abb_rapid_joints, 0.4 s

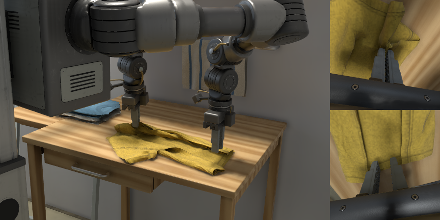R joints 95 38 -120 111 -62 -8 -115, 474 -276 49, 4 1 -100, 99 10 4, 20. L joints 94 -1 -118 103 -67 -10 123, 465 39 52, 16 6 -99, 92 35 17, 3. Torso joints 704. Base. Camera -528 -834 524, 76 57 -31, 61 -79 3
T_ROB_R: MoveAbsJ [94.9,37.9,-119.9,111.2,-62.3,-7.8,-115.1], vmax, fine, tool0;
T_ROB_R: g_MoveTo 19.7;
T_ROB_L: MoveAbsJ [94.5,-1.1,-117.8,102.7,-67.1,-9.9,123.3], vmax, fine, tool0;
T_ROB_L: g_MoveTo 3.3;
Set_torso [704.5];
Set_base [0.0,0.0,0.0];

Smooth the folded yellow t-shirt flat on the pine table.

T_ROB_R: MoveAbsJ [98.0,36.0,-119.6,111.5,-64.4,-2.8,-108.5], vmax, fine, tool0;
T_ROB_L: MoveAbsJ [94.5,-1.2,-117.8,102.6,-67.1,-10.0,123.4], vmax, fine, tool0;
T_ROB_L: g_MoveTo 0.3;
Set_base [0.1,0.0,0.0];
